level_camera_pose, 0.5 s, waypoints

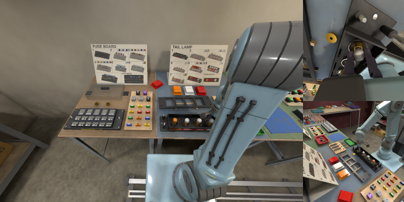R 339 526 319, 0 100 0, 58 0 -81, 24. Base. Camera 575, 0 76 66, 100 0 0
R585631330500600500558500419024 B500500500

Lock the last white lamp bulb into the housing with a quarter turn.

R586631331499600499511499401014
